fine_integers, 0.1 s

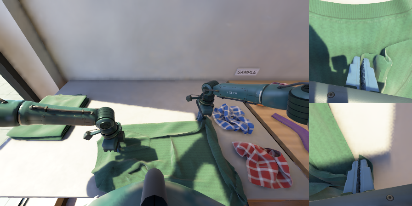R 568 -260 819, 0 0 -100, 100 0 0, 2. L 385 169 819, 0 0 -100, 100 1 0, 3. Base. Head 0 41. Camera 113 0 1335, 75 0 -66, 0 -100 0
56758,-25976,81856,22206,22215,18,244,38534,16889,81859,22128,22279,-27,316,0,0,0,-8,7218

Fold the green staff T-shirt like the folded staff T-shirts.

56758,-25976,82156,22202,22212,24,0,38634,16888,82459,22130,22282,-25,0,-12,1,0,-8,7229
